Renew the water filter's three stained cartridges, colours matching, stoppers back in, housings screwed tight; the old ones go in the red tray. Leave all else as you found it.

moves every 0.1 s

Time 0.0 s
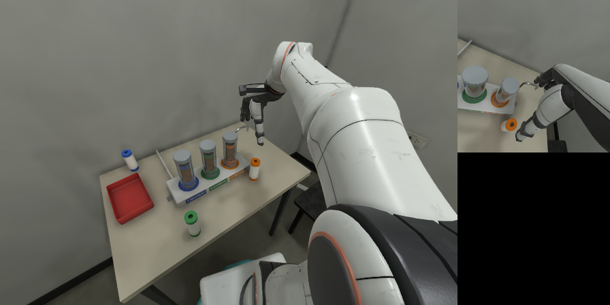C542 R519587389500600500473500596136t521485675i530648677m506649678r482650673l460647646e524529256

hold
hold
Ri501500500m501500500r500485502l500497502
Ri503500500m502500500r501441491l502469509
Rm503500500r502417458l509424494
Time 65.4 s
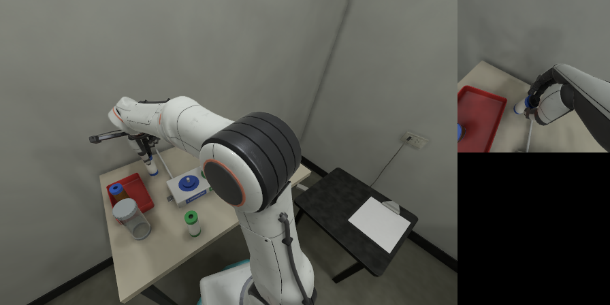C542 R409620385500600500456500590035t521537677i534594678m509593678r486557593l470556584e503533290

Rt502523494i498490497m499492497r500501497l500501497
Rt502530491i498486496m499489495r500500496l501500496
Rt502527492r500500496l501501496
R501497500i498485496m500487495r500500496l501501496
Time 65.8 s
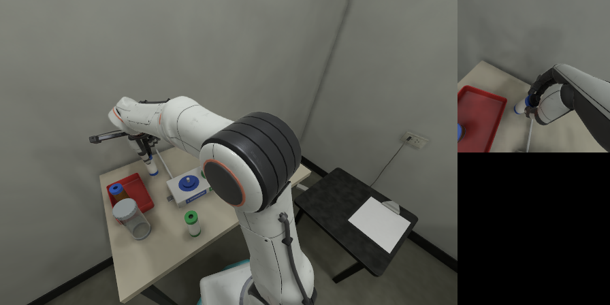C542 R409620385500600500456500590031t522541676i533594678m508593677r486557589l470556580e503533290

R502490500r500500496
R504481499r500501496l500501497
R512471494t502528491i498485496r500501496l500501497
R522466489500499500500r500501496l500501497
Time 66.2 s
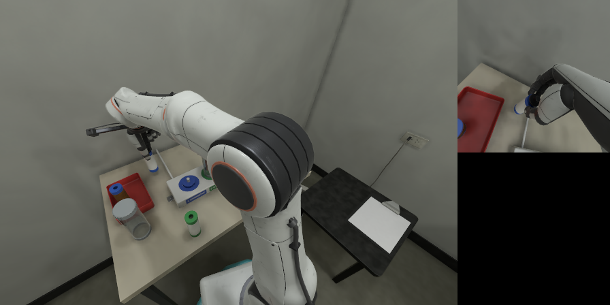C542 R413611383500600500456500590031t522541676i533593678m508593677r486558584l470558576e506532287

R534467483t502532489i498483495m500485494r499501496l500501497
R542474480499499500500t503535487i498481494m500483493l500501497
R546479478499498500500t503537487i497480494r499502498
R548482477m499482493
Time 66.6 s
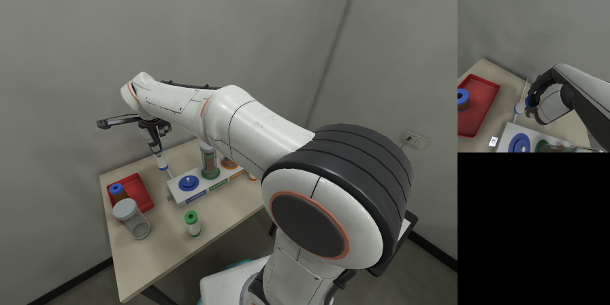C542 R430601375499600501454499589030t522541676i534593678m509593677r486559580l469559573e520528275

R549486476499499499500r500502499
R549488477499499499500
R542492480499499499500
R533496484499499499500
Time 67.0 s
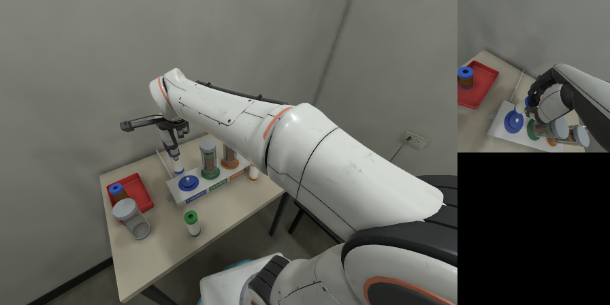C542 R449596365499600501453499588030t522541676i534593678m508592677r486560580l469559572e533529259

R524501489
R517503493
R509505496
R505506498
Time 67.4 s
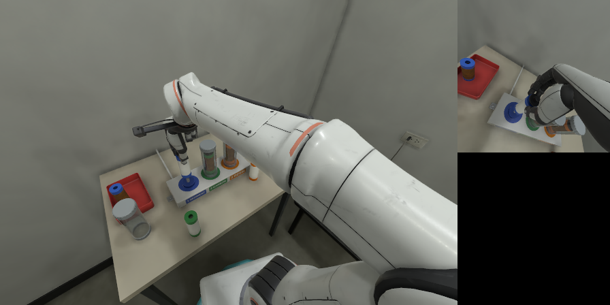C542 R455598362499600500452500588030t522541676i534593678m508592677r486560580l469559572e537530253

R502505499
R501504500
hold
R501501500
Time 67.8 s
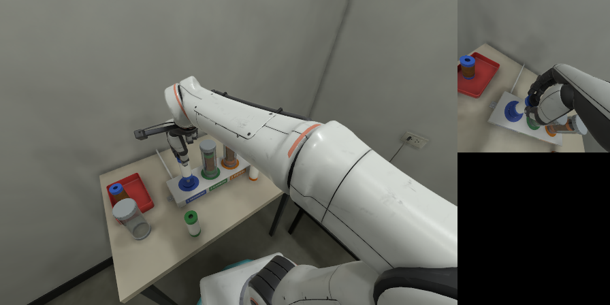C542 R455600362500600500452500588030t522541676i534593678m508592677r486560580l469559572e537530253

R501500500
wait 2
Rt502536487m500483493
hold
R500500500
hold
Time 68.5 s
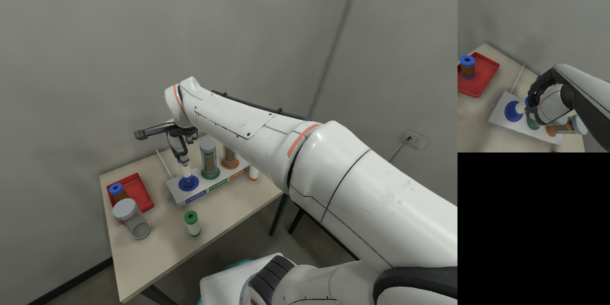C542 R455600362500600500453500588030t522541676i534593678m508592677r486560580l469559572e537530253

hold
hold
R500503500
R499507499
R500508499
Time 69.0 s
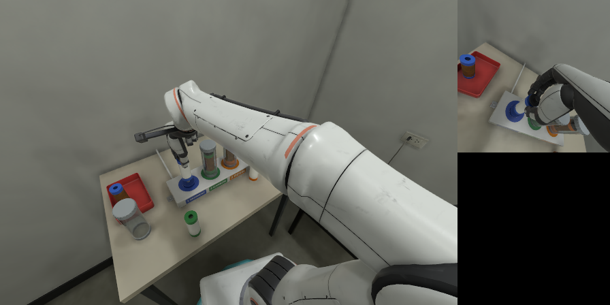C542 R455602362500600500453500588030t522541676i534593678m509592677r486560580l469559572e537530254

R501506500
R501505500
R500504500
R500504499
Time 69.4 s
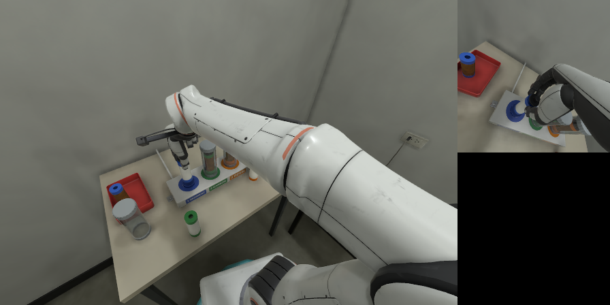C542 R455604362500600500453500588030t522541676i534593678m509592677r486560580l469559572e537530254

R501505500
R501504500
hold
hold
hold
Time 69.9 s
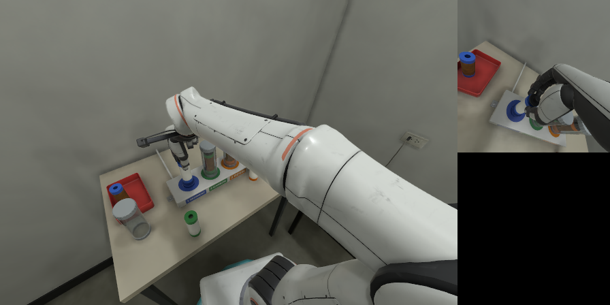C542 R455605362500600500453500588030t522541676i534593678m509592677r486560580l469559572e537530254

R502505499
R503509499t501536486
R502511499
R502511499
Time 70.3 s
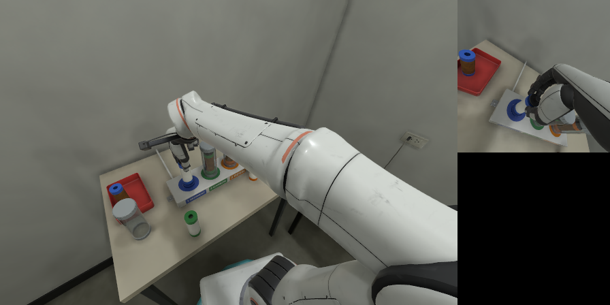C542 R455607362500600500452500588030t521542676i534593678m508593677r486560580l469559572e537530254

R501511499
R501511499
R501511499
Rt504537487
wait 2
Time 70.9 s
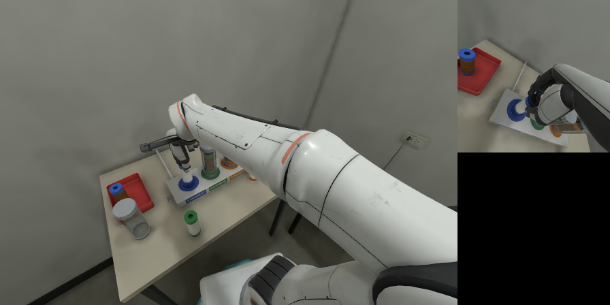C542 R455608362499600501452499588030t521541676i534592678m508592677r486560580l469559572e537530254

R501505500t502519495i499491497m500491497
R500499500t499500500i500499500m500499500
R500499500t500499500i500501500m500501500
R500499500t500499500i499502500m500502500
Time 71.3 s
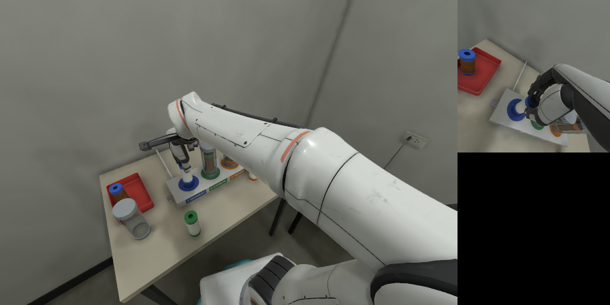C542 R455608362500600500453500588035t521538676i534594678m508594677r486560580l469559572e537530254

Rt500499500i500502500m500502500
R501497500t500499500i500503500m500502500
R501489500t500493500i500507500m500508500r500500504l501498504
R501479500r500498505l500498504
R500470501m500504500r500496506l501496505
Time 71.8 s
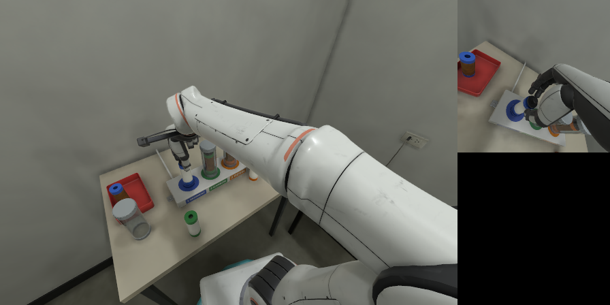C542 R455603362500600500453500588047t521532676i534600678m508601677r486559583l469557576e537530253

R498466505r500498507l501498507
R493475514i500501500r500499506
R490490521t501500500r500501505l500501504
R491501518r500500503l500500502
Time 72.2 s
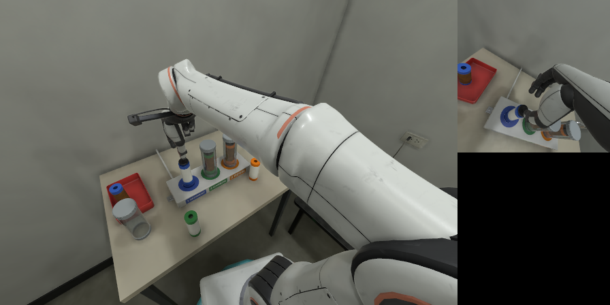C542 R452593368500600500452500588050t521531676i534602678m508602677r486557591l470555582e534529258

R495506511r500500503l500500502
R498511504
R500514501
R501515499
